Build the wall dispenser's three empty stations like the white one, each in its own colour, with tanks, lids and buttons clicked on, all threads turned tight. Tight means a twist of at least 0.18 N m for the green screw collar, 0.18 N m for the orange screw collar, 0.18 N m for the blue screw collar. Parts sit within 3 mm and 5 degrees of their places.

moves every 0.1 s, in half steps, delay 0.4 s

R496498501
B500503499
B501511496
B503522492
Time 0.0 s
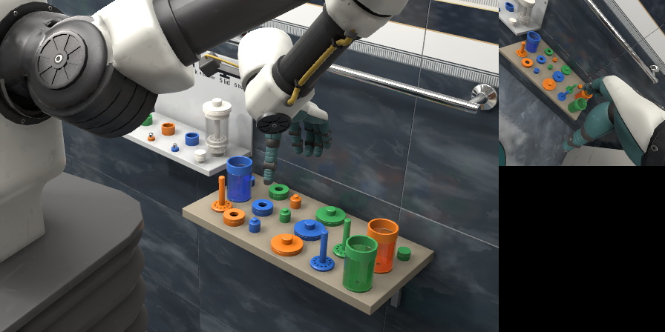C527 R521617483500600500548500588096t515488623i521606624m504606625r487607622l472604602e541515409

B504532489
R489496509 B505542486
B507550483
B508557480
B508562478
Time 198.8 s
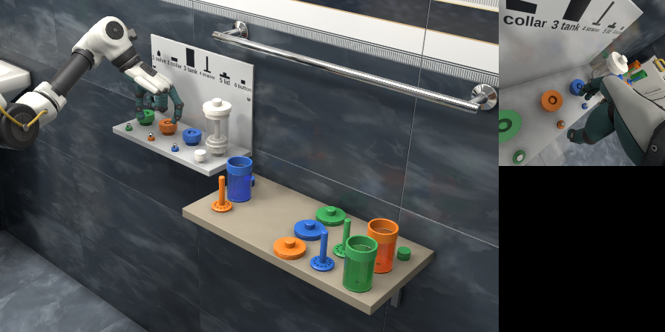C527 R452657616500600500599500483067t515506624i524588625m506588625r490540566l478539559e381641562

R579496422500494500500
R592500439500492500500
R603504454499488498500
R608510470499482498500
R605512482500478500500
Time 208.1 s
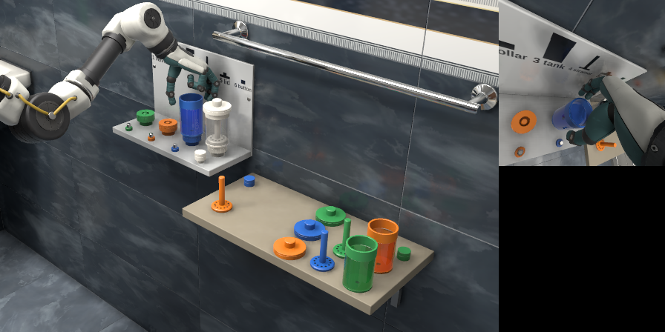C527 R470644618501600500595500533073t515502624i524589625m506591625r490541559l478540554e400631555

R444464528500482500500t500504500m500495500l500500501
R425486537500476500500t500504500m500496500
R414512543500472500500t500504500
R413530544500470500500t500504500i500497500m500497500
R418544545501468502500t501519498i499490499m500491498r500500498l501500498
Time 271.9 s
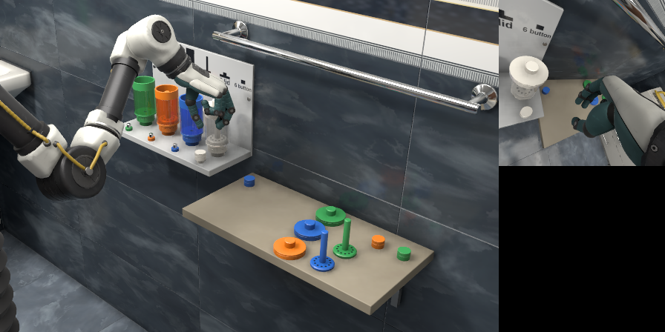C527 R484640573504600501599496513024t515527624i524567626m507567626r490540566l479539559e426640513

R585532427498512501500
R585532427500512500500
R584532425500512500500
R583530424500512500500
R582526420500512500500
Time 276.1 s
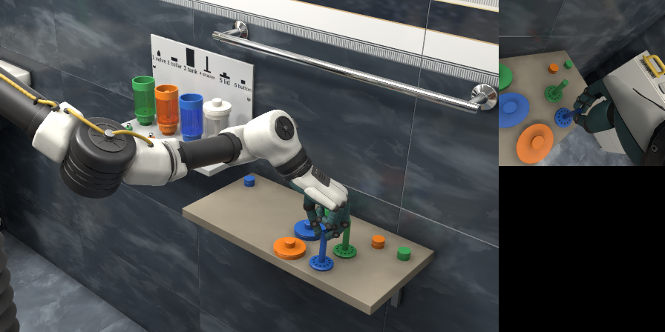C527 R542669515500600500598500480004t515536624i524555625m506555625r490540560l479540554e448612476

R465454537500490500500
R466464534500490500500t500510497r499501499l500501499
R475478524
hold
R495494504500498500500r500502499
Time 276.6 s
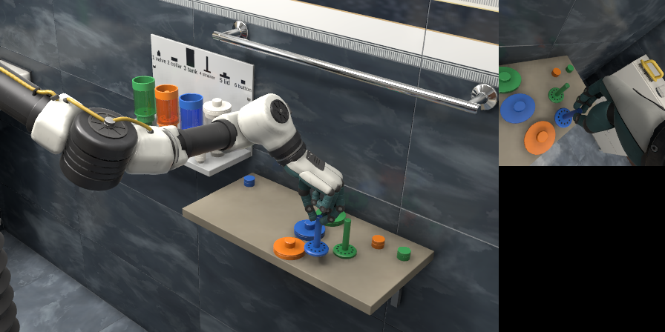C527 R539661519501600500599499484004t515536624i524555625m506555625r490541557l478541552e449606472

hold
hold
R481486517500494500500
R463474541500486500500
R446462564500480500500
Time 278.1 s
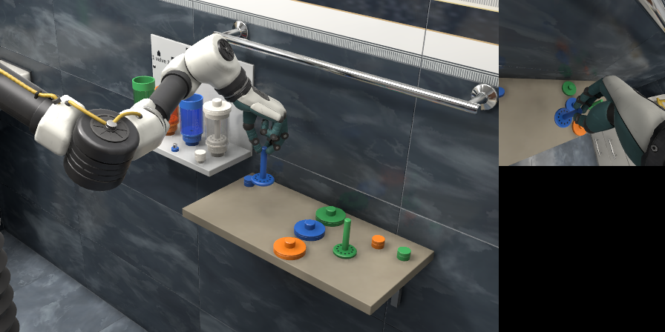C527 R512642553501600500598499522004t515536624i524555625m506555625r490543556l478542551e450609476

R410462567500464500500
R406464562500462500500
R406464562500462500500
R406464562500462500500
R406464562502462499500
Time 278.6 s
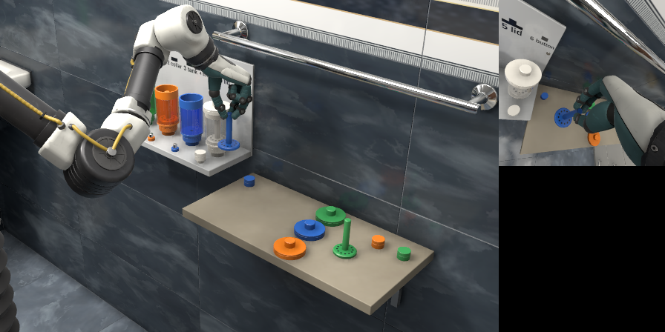C527 R493632573501600500588499547004t515536624i524555625m506555625r490543556l478542551e443625496

R412466563502462499500
R424468566500462500500
R456472574500462500500
R489478584500462500500
R522486591500464500500
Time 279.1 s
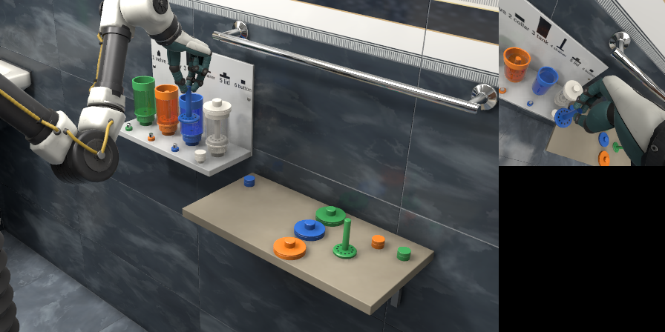C527 R470624588502600501568498573004t515536624i524555625m506555625r490543556l478542551e431635519

R538494589502468499500
R536502570502474499500
R524508547502482499500
R510506523
hold
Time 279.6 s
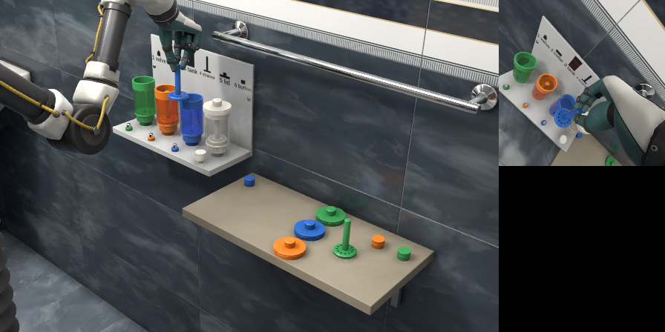C527 R466619608501600501542498591004t515536624i524555625m506556625r490543556l478542551e423630541

hold
hold
R499506498
R499514498503500500500
R499518498
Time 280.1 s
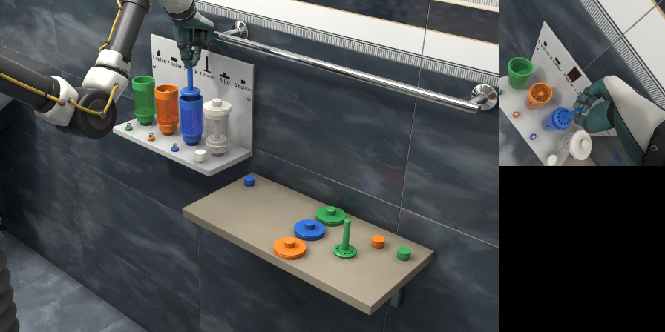C527 R470621617502600502532498595004t515536624i524555625m506555625r490543556l478542551e425624546

R499514498
R497506500
hold
hold
hold
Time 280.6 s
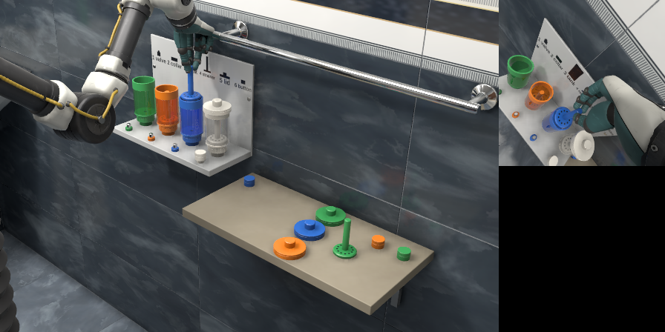C527 R470624617501600503532497595004t515536624i524555625m506555625r490543556l478542551e425626545

R496522498
R496548498497500500500
R496568498
R497566500
R499556498
R497540500
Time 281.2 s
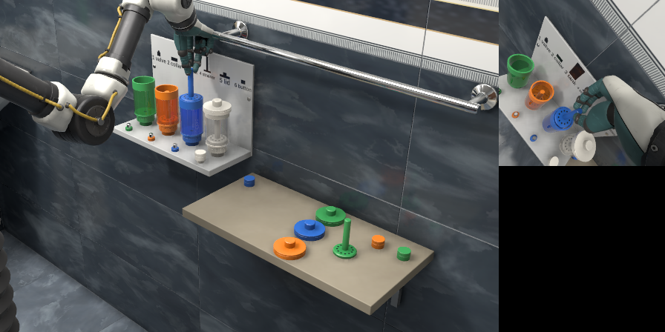C527 R470626617501600503532496595004t515536624i524555625m506555625r490543556l478542551e424627544

R497520500
hold
hold
Rt500508498i499496499m500496498
Rt500503499i500499499m500499499
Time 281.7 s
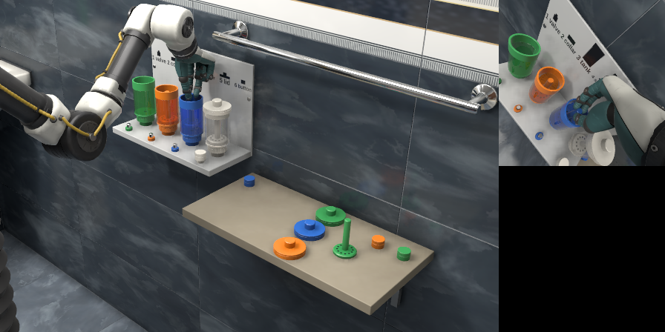C527 R470641617501600502532498595004t515536624i524555625m506555625r490543556l478542551e421633539

Rt500499500i500501500m500501500
Rt500497500i500503500m500503500
Rt500497500i500503500m500504500
Rm500503500
Rm500503501
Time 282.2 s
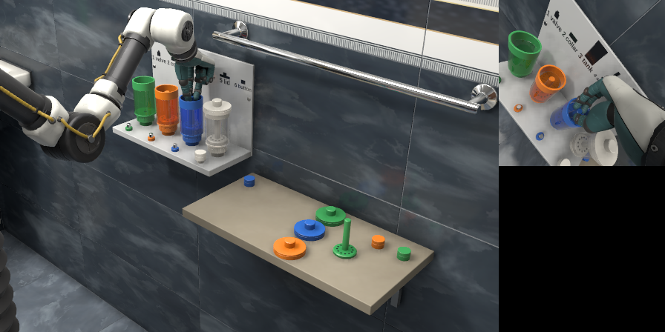C527 R470643617502600502532498595005t515535624i524555625m506556625r490543556l478542551e421634539

hold
Rm500504501
Rm500504501
R498494497t500493500i500507500m500511501r500499501l500499501
R498482484500502500500t500491500i500508500m500513502r500499502
R497468467500506500500t500490500m500514502r500498506l501498505
R497464434500514500500t500489501m500507501r500499504l501499504
R498470408498518501500t499492501m500499499r500498507l500500505
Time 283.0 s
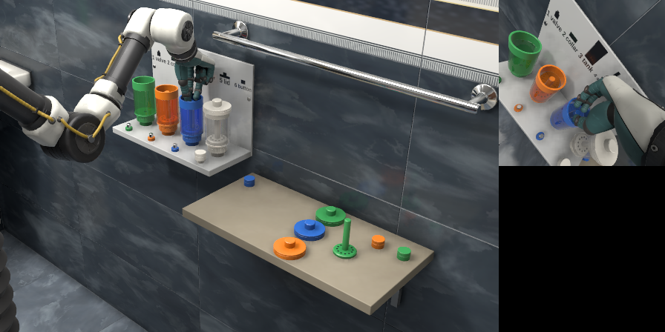C527 R470643617501600502532498595010t515533624i524559625m506557624r490543556l478542551e421634539

R504476394498522501500t500501500m500495499r500499505l500499504
R512486395500522500500t500504500l501499504
R533498404500522500500r500500502
R555508417498522501500
R575516427498522501500
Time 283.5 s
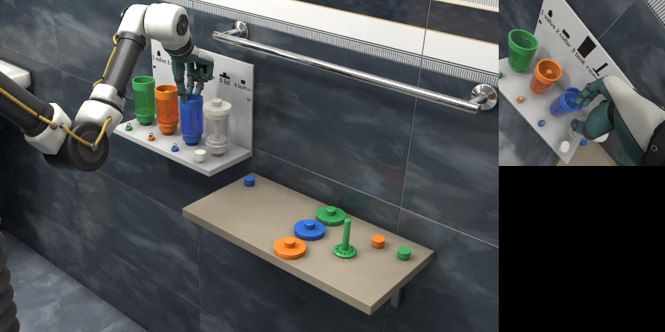C527 R470638609502600502538497593030t515524624i524566625m506572626r490541561l478540555e424636529

R584520433498522501500
R587522433500522500500
R589522432500522500500
R587522433500520500500
R588522435500520500500
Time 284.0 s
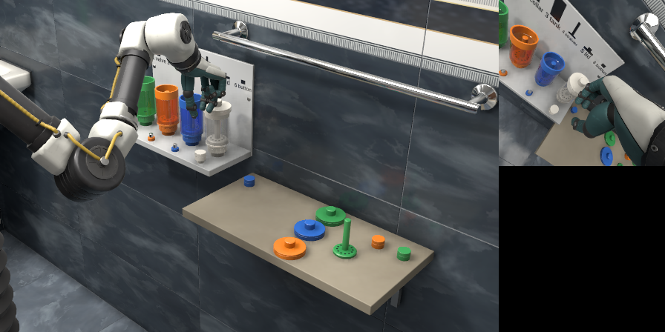C527 R479637585501600501555498584025t515527624i524567625m506567625r490540566l479539559e439630498

R588522435500522500500
R590522433500522500500
R589522432500522500500
R587522433500524500500
R586524431499528498500
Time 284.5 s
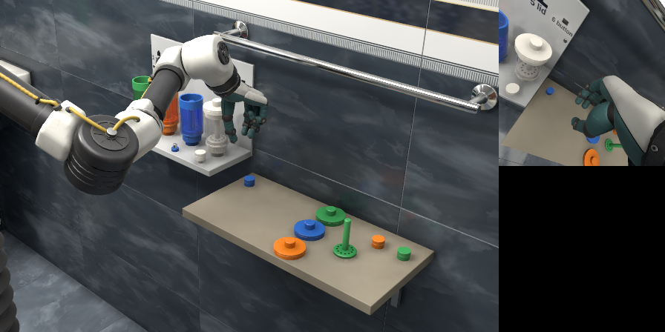C527 R501644568501600501569499572025t515527624i524567625m506567625r490540566l479539559e449611478

R583526431499530498500
R582528429499532498500
R582526429499534498500
R582528429500534500500
R579526432500534500500
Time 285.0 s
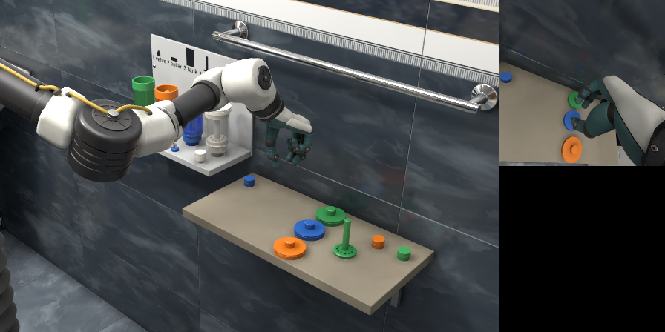C527 R526651549500600501583500555025t515527624i524567625m506567625r490540566l479539559e451605475

R565522443499528498500
R547516459499522498500
R521508479499512498500
R505500494
hold
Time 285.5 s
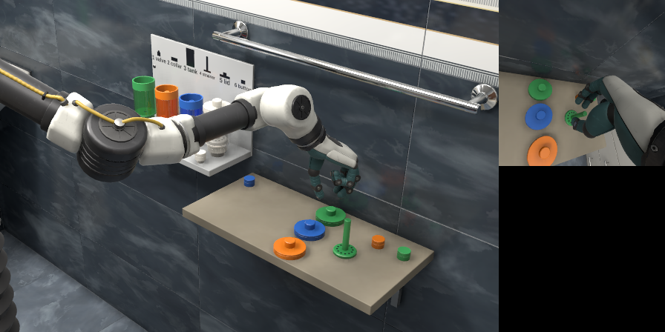C527 R548658531499600501596500530025t515527624i524567625m506567625r490540566l479539560e452611487

hold
hold
hold
hold
R493494500
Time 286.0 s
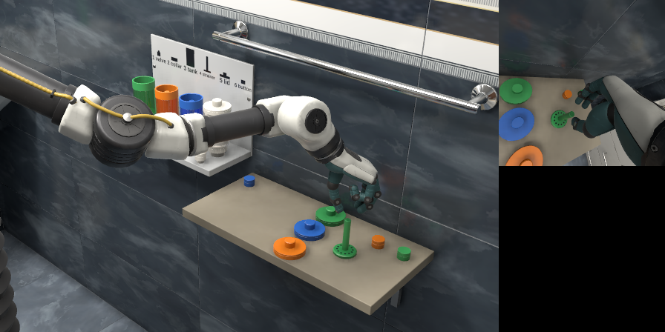C527 R555661526500600501598500520025t515527624i524567625m506567625r490540566l479539560e453610496

hold
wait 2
R494514499
R494530499
R494536499
R494524499
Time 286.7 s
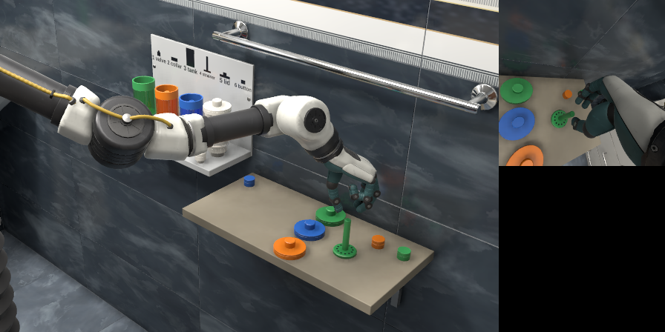C527 R554661526500600500598500520025t515527624i524567625m506567625r490540566l479539560e453611496

R494512499
hold
hold
Rt500504500i500496500m500496500
hold
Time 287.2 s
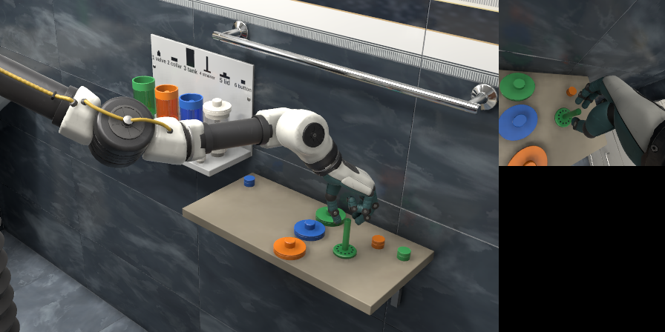C527 R554668526500600500598500520025t515527624i524567625m506567625r490540566l479539560e452612499

R494496499i500495500m500495500
Rt500503500i500495500m500495500
Rt500503500i500495500m500495500
Rt500503500i500495500m500495500
Rt500504500
hold
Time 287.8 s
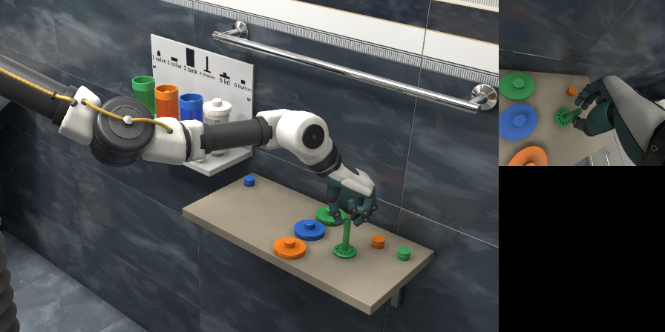C527 R554668526500600500598500520017t515530624i524563625m506563625r490540566l479539560e452612499

Rt499504500
Rt500502499i499498499m500498499
Rt500506498i499496499m500496498r500500498l500500498
Rt501510496i498494498m500494497r500500497l500500497
Ri499495499l501500497
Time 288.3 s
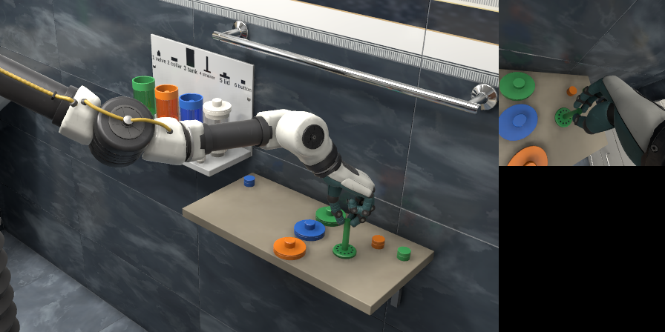C527 R554669526500600500598500520008t516534624i524557625m506557625r490540566l479539560e452612499

Rr500500497l501501497
Rt500506499i500497499m500496499r500500497
Rl500500498
Rr500500497l500500498
Rl500500498
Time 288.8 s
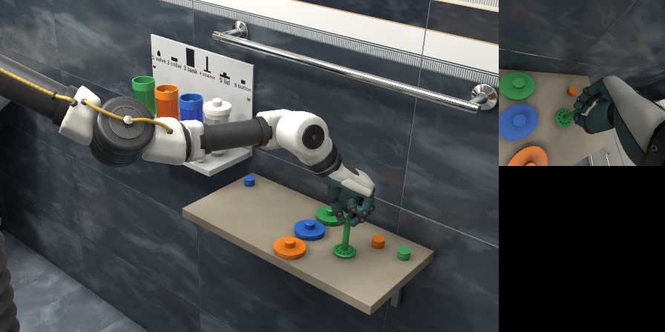C527 R554669526500600500598500520005t516536624i523556625m506556625r490540563l479539557e452612499

R491484502
R482464509500498500500t500507498i499497499r500501498l500501498
R466446518499494498500
R449438532500492500500t501508497
R433436544500488500500t501510496i499496498m499495497r499501499l500501499
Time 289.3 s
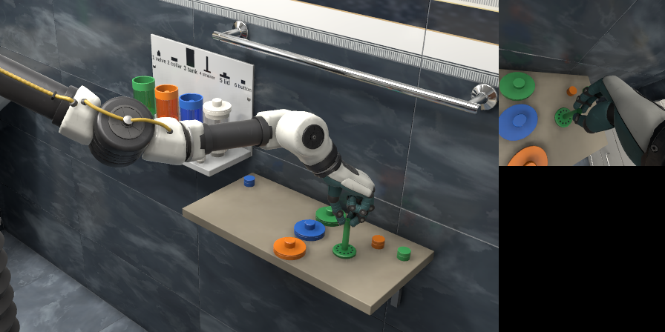C527 R554669526500600500598500520005t515535624i524555625m506556625r490540560l479540554e452612499

R425436553501484502500
R421440558501478502500t500509497l500501499
R423442561501474502500i499495499m500495498r500501499
R426442564501472502500
R426440567501470502500
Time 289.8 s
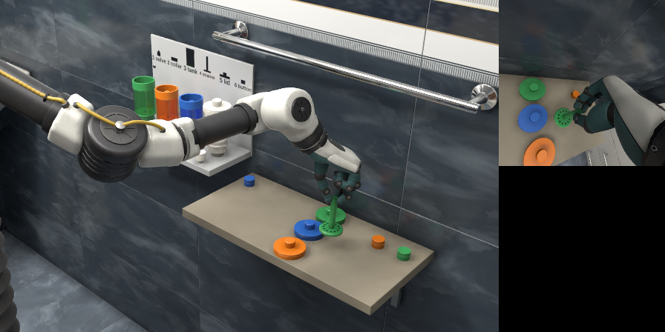C527 R546658532501600500597499525005t516536624i524556625m506556625r490541557l479541552e451611485

R426440564501470502500
R426440564500470500500
R425442560500470500500
R422440560500472500500
R420440556501474502500
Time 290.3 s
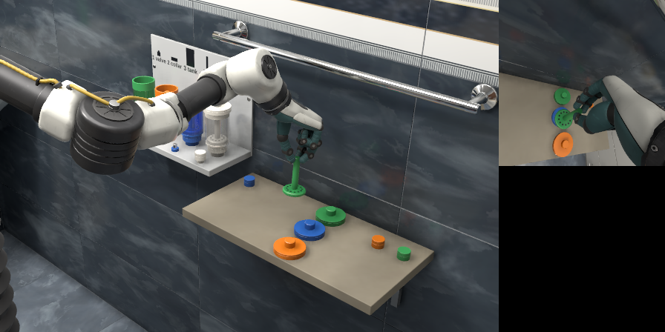C527 R528644547501600500589499545004t516536624i524555625m506556625r490542556l478542551e453600473

R420442556501474502500
R427446549500478500500
R439456542500482500500
R458468527498488501500
R478484514
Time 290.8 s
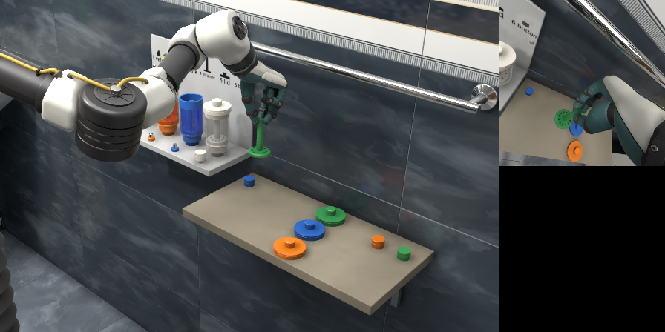C527 R509630562501600500576499565004t516536624i524555625m506555625r490542556l478542551e455596474

R494492505500498500500
hold
hold
hold
hold
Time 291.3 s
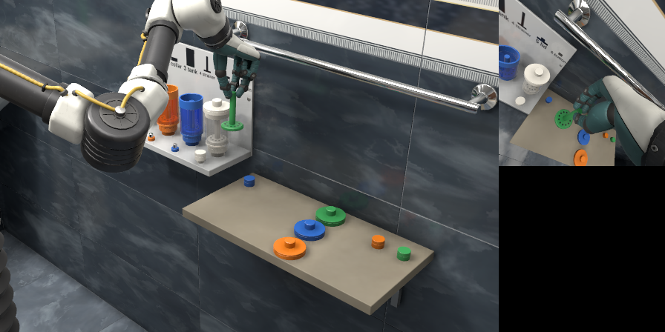C527 R496621571500600500566500575004t516536624i524555625m506555625r490542556l478542551e454605483

R498498501
hold
R498498501
hold
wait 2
B502506500
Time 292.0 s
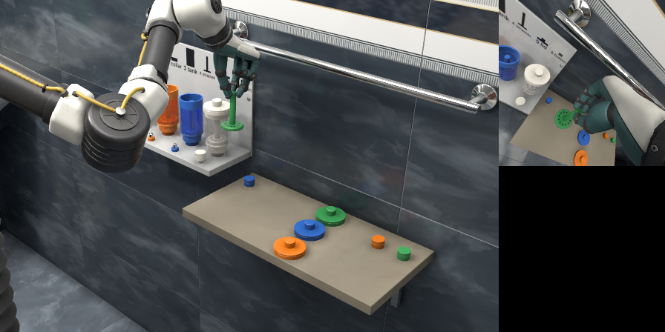C527 R497621571501600500566500575004t516536624i524555625m506555625r490542556l478542551e454605483

B504516500
R494496505500500500500 B507528500
B511539501
R492494509t499508497r500501499 B514548501
B515556501
B516560501
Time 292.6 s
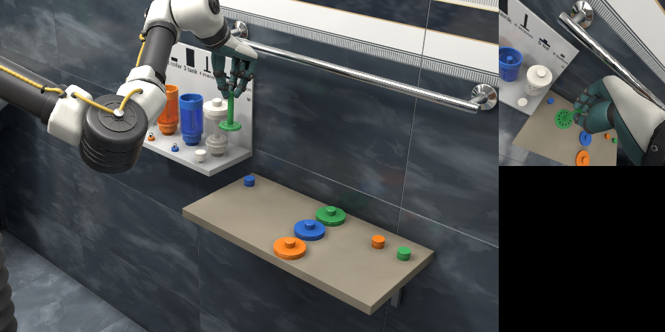C527 R494622573500600500566500575004t516536624i524555625m506555625r490542556l478542551e451606485

B517561501
B517560501
B516558501
B514553501
B512545500
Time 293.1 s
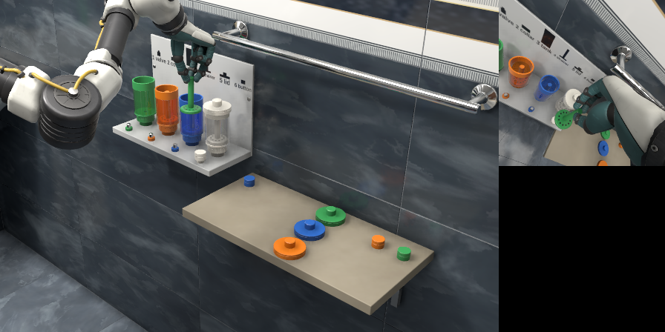C527 R470621595500600500566500575004t515536623i524555625m506555625r490543556l478542551e430606504

B510535500
B507524500
B503512501
hold
hold
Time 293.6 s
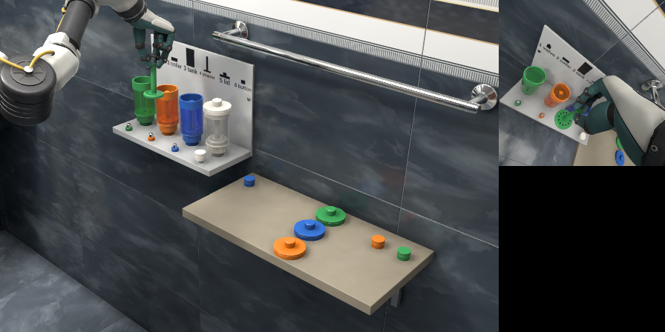C527 R450621613500600500566500575004t515536623i524555625m506555625r490543556l478542551e407605525

hold
hold
hold
hold
hold
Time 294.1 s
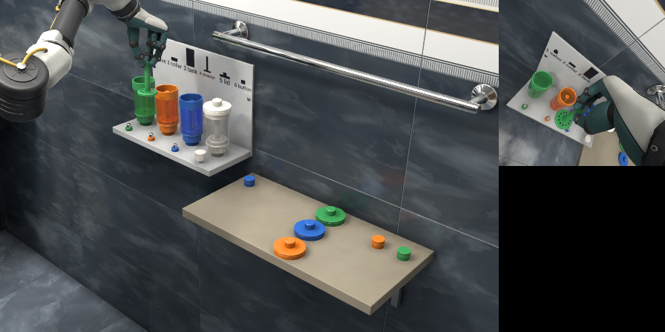C527 R446622617500600500566500575004t515536623i524555625m506555625r490543556l478542551e402605529

hold
R498496504
R491494522502500499500
R484492548503500498500
R478490573505500496500
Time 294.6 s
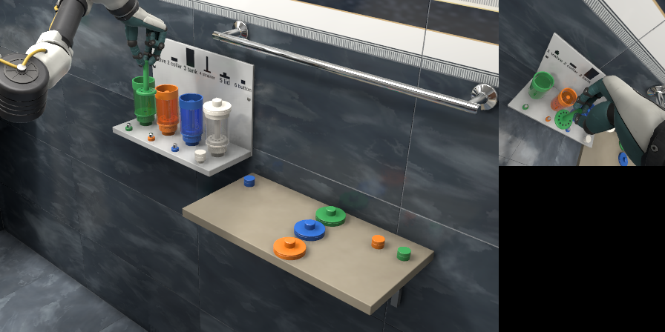C527 R445621618500600500566500576004t515536623i524555625m506555625r490543556l478542551e402606530

R474490588505500496500
R473492593505500496500
R474494588505500496500
R478500567505500496500
R483506543
